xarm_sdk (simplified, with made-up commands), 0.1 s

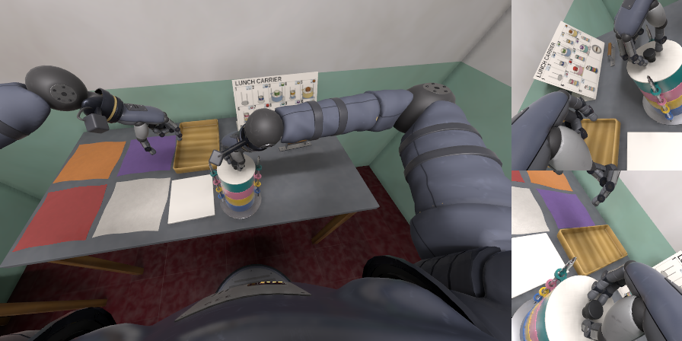R 451 3 245, 0 0 -100, 85 53 0, 26, tips 15 25 124, 24 66 125, 5 67 125, -10 43 56, -22 42 51. L 510 195 301, 0 0 -100, -54 84 0, 44, tips 15 -6 125, 15 -87 125, 6 -44 74, -10 -40 66, -21 -39 60. Base. Head -9 54. Camera 122 -11 658, 58 -9 -81, -15 -99 0
right.set_servo_cartesian([451.3, 3.0, 245.1, -179.9, -0.1, 121.8])
right.set_gripper_position(233)
right.move_thumb(15.1, 25.5, 124.3)
right.move_index(24.0, 66.5, 125.4)
right.move_middle(5.5, 67.0, 125.4)
right.move_ring(-9.8, 42.5, 55.7)
right.move_little(-21.8, 41.8, 50.6)
left.set_servo_cartesian([510.1, 195.0, 300.5, -179.8, -0.3, -147.0])
left.set_gripper_position(390)
left.move_thumb(15.1, -6.3, 124.6)
left.move_index(15.0, -87.0, 125.4)
left.move_middle(6.4, -43.7, 73.9)
left.move_ring(-10.1, -40.1, 65.9)
left.move_little(-21.2, -38.8, 59.7)
base.move(0.0, 0.0, 0.0)
head.move(-8.6, 54.4)

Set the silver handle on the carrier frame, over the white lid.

right.set_servo_cartesian([451.3, 3.0, 245.0, -179.9, -0.1, 121.8])
right.set_gripper_position(387)
right.move_thumb(15.1, 17.1, 124.3)
right.move_index(24.0, 76.5, 125.4)
right.move_middle(6.0, 76.3, 125.4)
right.move_ring(-9.8, 40.9, 61.4)
right.move_little(-21.3, 40.2, 55.1)
left.set_servo_cartesian([510.1, 195.1, 300.5, -179.8, -0.3, -147.0])
left.set_gripper_position(393)
left.move_index(15.0, -87.2, 125.4)
left.move_middle(6.4, -43.7, 74.1)
left.move_ring(-10.2, -40.4, 65.3)
left.move_little(-20.9, -38.8, 59.8)
head.move(-8.6, 54.3)
